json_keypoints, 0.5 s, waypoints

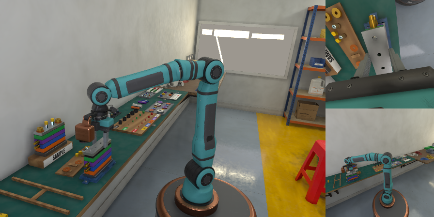R 586 213 928, 0 0 -100, -92 39 0, 44. Base. Camera 435 1218 1442, -11 -94 -32, -99 9 6
{"arm": {"points": [586.3, 213.1, 1047.9, 615.6, 200.0, 928.0, 557.0, 225.1, 927.9]}, "base": [0.0, 0.0, 0.000]}

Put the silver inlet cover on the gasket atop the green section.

{"arm": {"points": [586.0, 212.6, 1040.0, 610.9, 201.7, 920.0, 561.6, 223.1, 919.9]}, "base": [0.2, 0.3, 0.000]}
